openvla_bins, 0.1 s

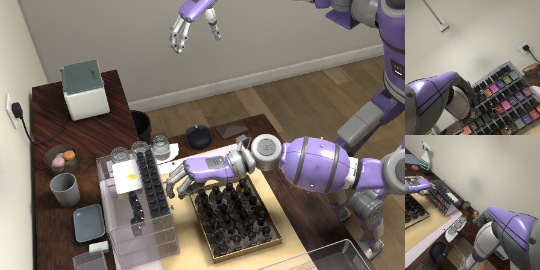R -10 -243 1046, 4 73 68, -87 36 -34, 96, tips 15 -12 123, 21 106 124, 4 106 125, -13 107 122. L -58 132 917, -61 70 38, 74 32 59, 16, tips 15 -31 125, 24 -63 125, 6 -61 124, -10 -40 66. Camera 1525, -4 -73 -68

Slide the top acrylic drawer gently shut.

128 128 128 128 128 128 255 128 128 128 128 128 128 128 128 128 128 128 128 128 128 128 128 128 128 49 128 128 128 128 128 128 128 128 128 128 128 128
